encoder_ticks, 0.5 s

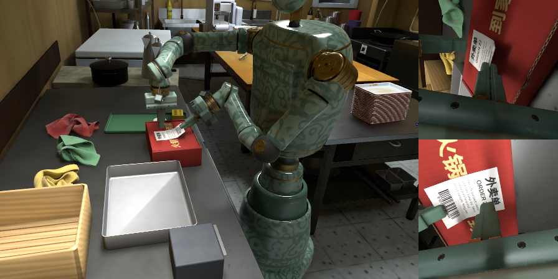R joints 94 23 -96 84 119 -99 8, 516 -85 115, 0 -1 -100, 99 -10 0, 0. L joints 43 0 -75 109 26 -123 19, 435 -65 104, 81 -9 -58, -58 6 -81, 0. Torso joints 336. Base. Camera 788 1012 637, -35 -82 -46, -93 37 4
3116,2305,955,3006,3396,920,2142,0,2532,2047,1195,3284,2343,652,2264,0,336,0,0,2048

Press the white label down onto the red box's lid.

3068,2274,951,2964,3341,959,2122,0,2532,2051,1190,3280,2339,663,2265,0,336,0,0,2048
